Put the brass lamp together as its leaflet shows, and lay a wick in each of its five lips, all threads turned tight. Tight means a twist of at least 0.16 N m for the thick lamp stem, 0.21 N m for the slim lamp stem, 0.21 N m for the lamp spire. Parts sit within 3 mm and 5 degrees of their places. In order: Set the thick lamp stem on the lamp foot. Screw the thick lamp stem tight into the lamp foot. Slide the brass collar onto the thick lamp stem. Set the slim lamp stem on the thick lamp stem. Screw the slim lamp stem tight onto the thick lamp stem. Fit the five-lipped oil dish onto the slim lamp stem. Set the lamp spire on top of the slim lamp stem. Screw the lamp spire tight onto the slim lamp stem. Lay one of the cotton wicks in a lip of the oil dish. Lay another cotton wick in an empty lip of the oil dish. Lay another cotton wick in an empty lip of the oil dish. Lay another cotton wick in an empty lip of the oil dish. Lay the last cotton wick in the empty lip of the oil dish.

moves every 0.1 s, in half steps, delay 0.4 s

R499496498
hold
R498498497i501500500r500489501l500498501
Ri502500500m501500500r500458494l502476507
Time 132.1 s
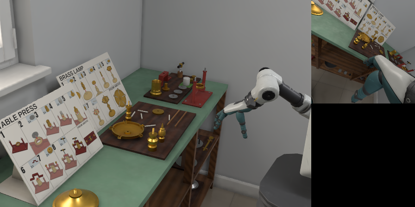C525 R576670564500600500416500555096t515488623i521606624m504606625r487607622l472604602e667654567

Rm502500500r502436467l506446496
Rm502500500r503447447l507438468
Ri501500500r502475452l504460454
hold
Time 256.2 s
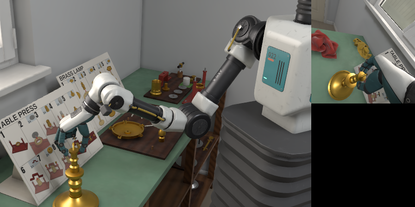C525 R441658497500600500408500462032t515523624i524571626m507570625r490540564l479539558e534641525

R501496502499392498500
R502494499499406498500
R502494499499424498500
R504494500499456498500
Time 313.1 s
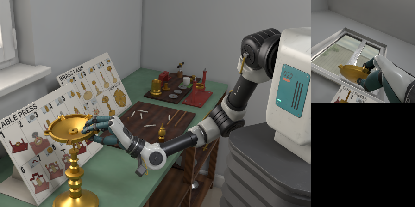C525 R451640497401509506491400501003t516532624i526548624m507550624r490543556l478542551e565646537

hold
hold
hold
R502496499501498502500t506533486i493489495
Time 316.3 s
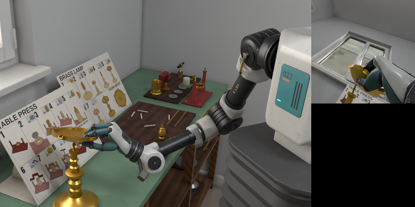C525 R450646496401510497490401496001t520532624i520551625m505544621r490544555l478542551e564644540

R501494497504498500500
R501492497
hold
hold
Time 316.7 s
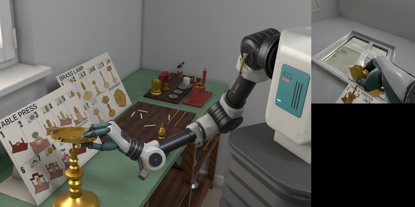C525 R450646494401514498486401491001t519532624i520551625m505544621r490544555l478542551e564644541

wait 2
R501496497503500501500
R501496497505498502500
R503494496507496501500t488531486i500487494m499492494
R503494496507494501500
R503494496507494501500
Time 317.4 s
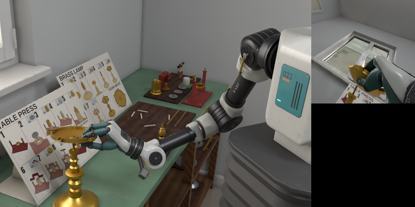C525 R450646494401515497486402490001t519531624i520551625m505544621r490544555l478542551e564643542

R503496496510494501500i499490496m499493495
R503496496510492501500
R503494496509492500500i499492496m499492494
R501494497507494501500
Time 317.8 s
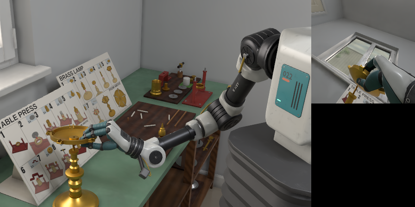C525 R450646494401515495485402485001t519531624i522550625m506544621r490544555l478542551e563642543

R501496497505496502500
R501496497505498502500i498493497m499490493
hold
R503494498503498501500
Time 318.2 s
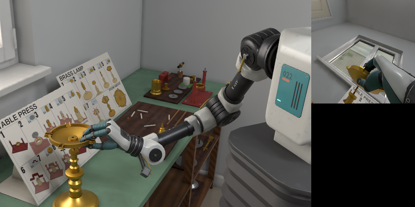C525 R450646493402517491486403479002t517530625i523550625m506545621r490544556l478542551e562640547

hold
hold
R501494497
hold
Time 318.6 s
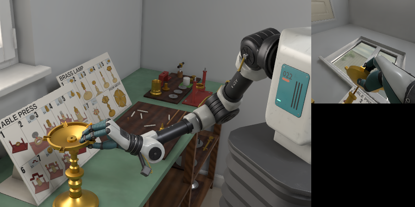C525 R450646493402517489486404475003t516531625i523551625m506546621r490544556l478542551e562639548

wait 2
R503496498496500505500
R505498502487500510500
R505500502481502511500m499489492
R505500502479502512500
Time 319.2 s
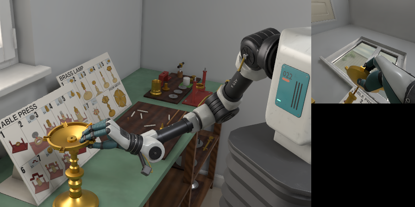C525 R450646493402518488486404475003t516531625i523551625m506546621r490544556l478542551e561638549

R504500500484500509500
R503500501m499488491
R500500500499500503500
R502498499
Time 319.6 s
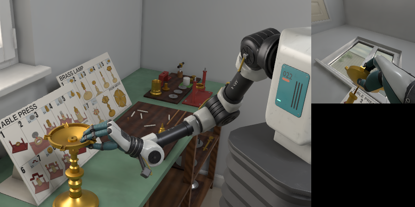C525 R450646493402512488490402483003t516531625i523551625m506546621r490544556l478542551e562640546

R503498498
R503500498
R501502497
R501504497
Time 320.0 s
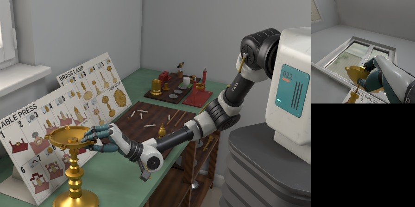C525 R450647494401508487493401491003t516531625i523551625m505546621r490544555l478542551e562642543

R502506499
R502508499
R502508499i499493498m499487490
R502508499
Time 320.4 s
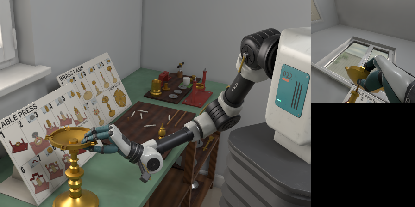C525 R451648494401508487494401491003t516531625i523551625m506546621r490544555l478542551e562643542

R502506499
R501506497
R501506497
R502506499
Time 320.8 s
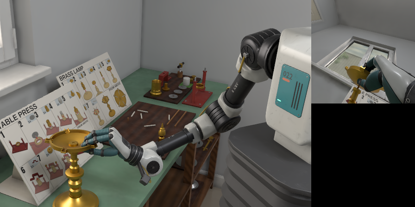C525 R451651494401508487494401491003t516531625i523551625m506546621r490544555l478542551e562643541

R502504499
R500500500
R500498500
Ri498494497m499486489
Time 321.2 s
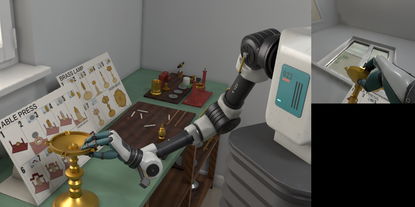C525 R451653494401508487494401491003t515530625i524551625m505546621r490544555l478542551e562644540

hold
hold
R501498497500500500500t495517495i499497499m499493495
Rt500499500i500500501m500499500
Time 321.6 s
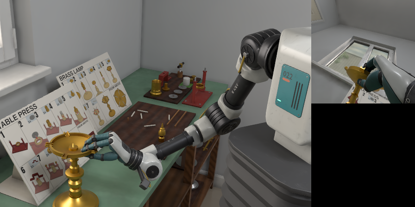C525 R451655494401508487494401491003t515530625i524551625m505546621r490544555l478542551e561644539

Rt500498500i500502500m499502500
Rt500497499i501505500m498504500
Rt500493499i501515499m500514501r500499502l500499501
Rt499485499i500522500m500521502r500498505l501497503
Rt500489500i500518500m501519503r500499504l500499504
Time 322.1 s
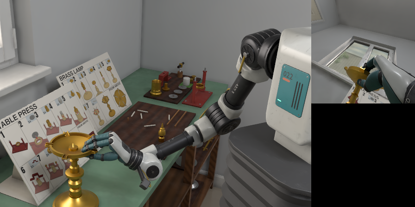C525 R451655494401508487493401491005t515529625i524551625m507546621r490544556l478542551e561644539

R499498498t500497500i499510500m501515502r500498508l500499503
Rt500503500r500499506l501499506
Rm500505501r500500506
Rr500500506
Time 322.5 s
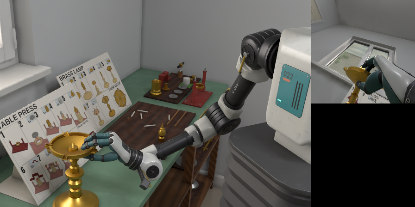C525 R451655494401507487494401491025t515521624i525564625m506559623r490542557l478541552e561644539

R496496497r500500506
R498494497r500499506
R499492498
R503490498
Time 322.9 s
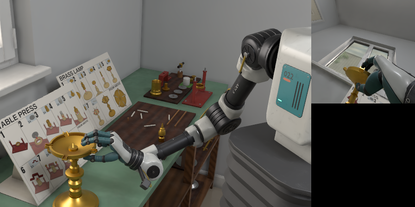C525 R451655494401507487494401491040t515518624i524574625m506573625r490541564l479539558e562644539

R511488499
R521488500r500500501
R531488501r500500499
R540488502r500500498
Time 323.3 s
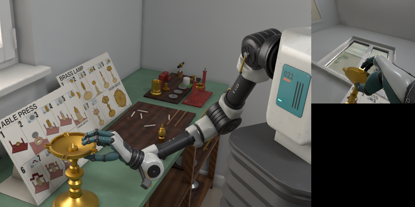C525 R452654494401507487494401491040t515519624i524574625m506574625r490540568l479539559e562644540

R548486503
R549484505r500500498
R541484504r500500498
R529488502r500500498
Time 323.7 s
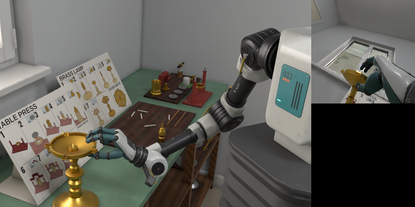C525 R456652494401508487493401491040t515519624i524574625m506574625r490540570l479539559e565643543

hold
hold
R498498497
hold
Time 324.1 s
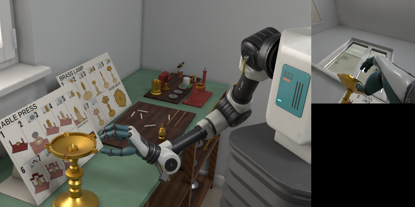C525 R466649496401508487493401491040t515519624i524574625m506574625r490540568l479539559e572640548

hold
hold
hold
hold
R504508503501502493500t500499500i500501500m500501500
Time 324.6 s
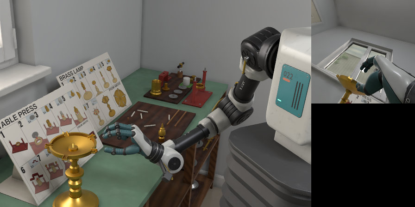C525 R467649496401508487494401491040t515519624i524574625m506574625r490540567l479539559e574640549

R509516511501502486500
R514524520502502478500
R514530524501502474500
R509536529503502469500
R505540534503502464500
R496542534503502464500
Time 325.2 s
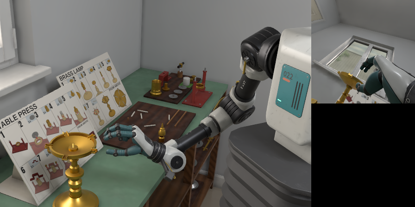C525 R468652498402515488487401491042t515518624i524575625m506575625r490540567l479539559e575639550

R489542534503504464500
R480542534504504463500
R473540534504502466500
R469538531503502469500
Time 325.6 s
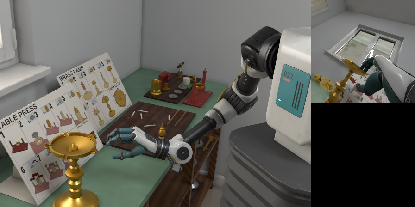C525 R470661505408538490463408489042t515518624i524575625m506575625r490540567l479539559e578633557

R467534528502502471500
R471526521502502476500
R476518514504502482500
R486508508501502490500
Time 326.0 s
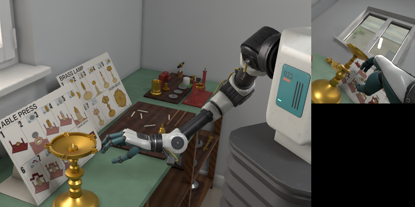C525 R466671513421561492440421488042t515518624i524575625m506575625r490540567l479539559e576627562

R496500500
hold
hold
B499500499
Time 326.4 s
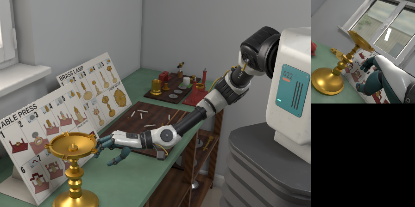C525 R461678518432573494428432488042t515518624i524575625m506575625r490540567l479539559e571626563

B495498491
B487495475
B477492459
B470490446
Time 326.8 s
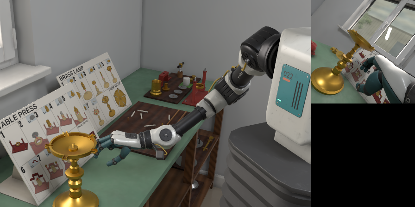C525 R461678518432573494428432488042t515518624i524575625m506575625r490540567l479539559e571626563

R509494504 B465489437
B464489435
B465489437
B470490446
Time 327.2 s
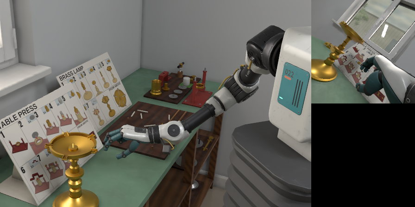C525 R471678535432573500427432495042t515518624i524575625m506575625r490540567l479539559e582626569

R494498494502500499500 B477492459
B487495475
B496499490
hold
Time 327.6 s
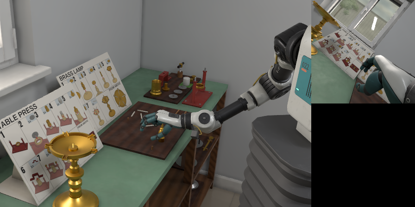C525 R501678570433573513428432509042t515518624i524575625m506575625r490540567l479539559e615626580

R495498496
hold
hold
R504496500
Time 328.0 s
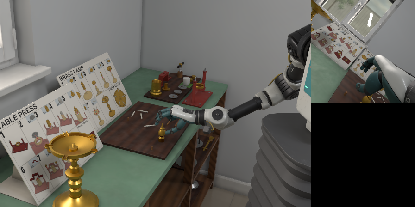C525 R512678579434573518428432514042t515518624i524575625m506575625r490540567l479539559e630627583

hold
hold
hold
R497498504499500494500
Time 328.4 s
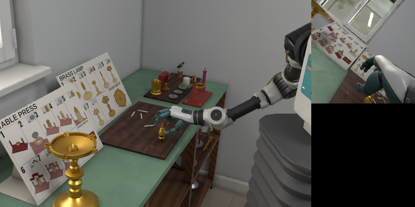C525 R511678579434573518428432514042t515518624i524575625m506575625r490540567l479539559e630626583

R498498513497500486500
R498498522495502480500
R499498526494502478500
R497500527492502474500
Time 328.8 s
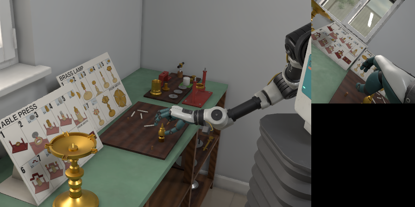C525 R511678579435574518428432514042t515518624i524575625m506575625r490540567l479539559e630626583

R497500527491502473500
R498500529493502472500
R497500531493502472500
R497500531493500472500
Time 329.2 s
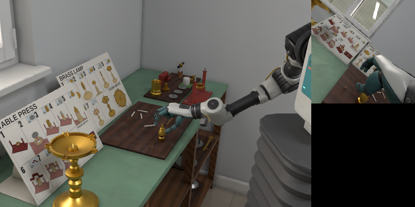C525 R512679584447583515418445517042t515518624i524575625m506575625r490540567l479539559e629623587

R495502532492500470500
R496502534491502468500
R498502533491502468500
R498502529493502472500
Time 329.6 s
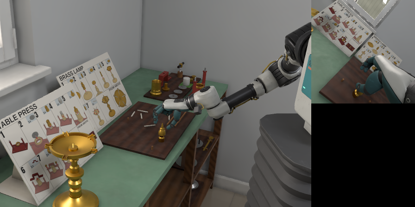C525 R512679591465593510409464520042t515518624i524575625m506575625r490540567l479539559e626618591

R499500523493500476500
R500500516495500482500
R500498512498500488500
R501498506498500492500
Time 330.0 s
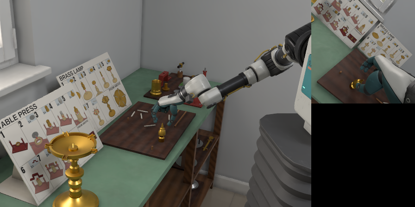C525 R512681598487599504403487522042t515518624i524575625m506575625r490540567l479539559e619609597

hold
hold
hold
hold
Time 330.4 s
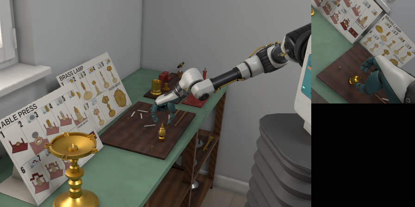C525 R512681602499600500402499522042t515518624i524575625m506575625r490540567l479539559e614607599

hold
R502496499
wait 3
R502510499
R500526500502502499500
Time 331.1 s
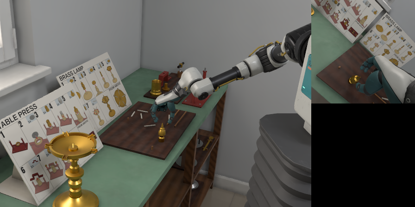C525 R512681602500600500403500522042t515518624i524575625m506575625r490540567l479539559e613606599

R500542500
R500548500
R501544497
R501536497
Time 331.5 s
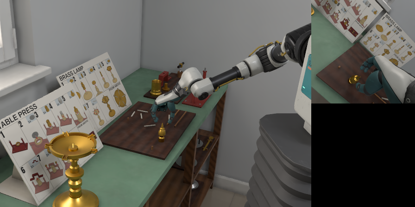C525 R513682602500600500402500522042t515518624i524575625m506575625r490540567l479539559e613608598

R499522498
R499512498
hold
hold
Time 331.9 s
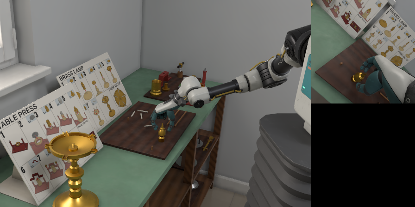C525 R513692603500600500403500523042t515518624i524575625m506575625r490540567l479539559e614622590

hold
hold
Rt500505500i500496500m500495500
hold
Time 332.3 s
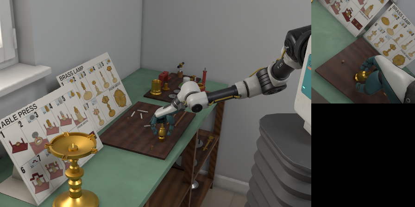C525 R513696603500600500403500523042t515518624i524575625m506575625r490540567l479539559e613625587

Ri500496500m500495500
Rt500504500i500496500m500495500
Rt500503500i500496500m500495500
Rt500503500i500496500m500495500
Rt500504500i500496500m500501500
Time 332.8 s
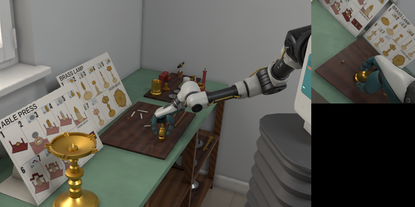C525 R513696603500600500403500523034t515522624i524571625m506571625r490540567l479539559e613625587

Rt500499500i500501500m500499500
Rt501508498i499497499m500495498r500501498l500501499
Rt501515496i498493498m500491497r500500497l500500498
Rt501517496i499492498r500500497l501500497
Ri499492498m500492497r500500497l501500497
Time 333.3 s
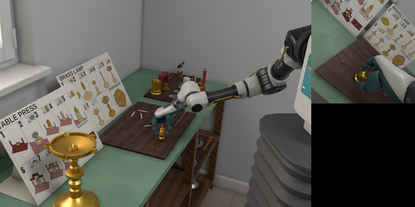C525 R513696603500600500403500523028t515525624i524567625m506568626r490540567l479539559e613625587

Rm500492497r500500497
Rr500500497l500500498
Rr500500497l500500498
R501494497
R502476499r500500497l500501498
